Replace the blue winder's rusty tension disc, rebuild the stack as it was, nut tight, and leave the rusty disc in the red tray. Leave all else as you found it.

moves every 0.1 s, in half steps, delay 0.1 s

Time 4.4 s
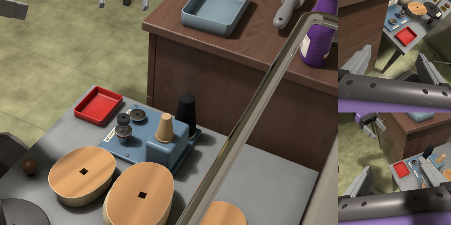C543 R433633459568552552568483429094e320610394 L482672522508556418403486481094e419673619

hold
R504504500499502502500
R510512498500506504500
R525530494500512509500
R540550489500520515500
R557568486498528519500
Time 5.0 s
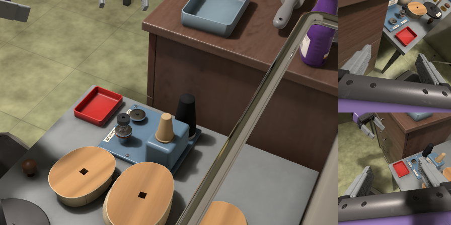C543 R436636458568554550566485426094e323607395 L482672522508556418403486481094e419673619

R566578484498534523500
R569584483498536525500
R570586481497538527500
R571586479497538527500e603416574
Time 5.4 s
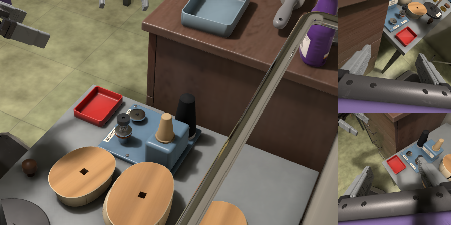C543 R446648456568563537553492416094e337595401 L482672522508556418403486481094e419673619

R571586479497538527500
R570584481497538527500
R567584482497538527500
R567578482496536529500
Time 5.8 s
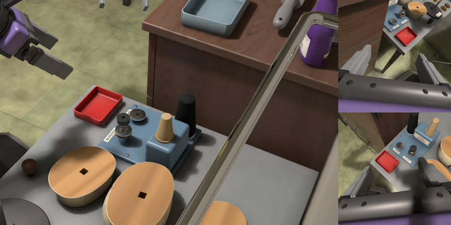C543 R458662453564574522535498406094e355585414 L482672522508556418403486481094e419673619

R565570481498534530500
R563560482497530531500
R559552485498528534500
R557544486496526538500
